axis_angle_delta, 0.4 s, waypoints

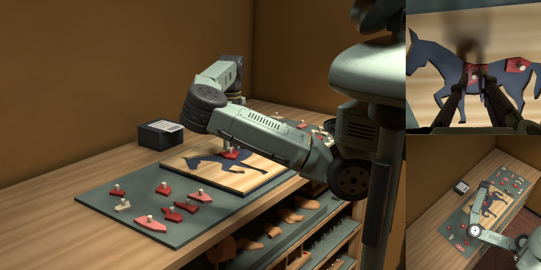R 689 -165 69, 0 0 -100, -8 -100 0, 21. Base. Camera -169 979 617, 61 -72 -34, -76 -65 0

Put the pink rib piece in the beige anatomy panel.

position: -0.9 2.4 2.3; rotation: -0.05 0.01 -1.00 2.0; gripper: 2.6
base: 0.0 0.0 0.0
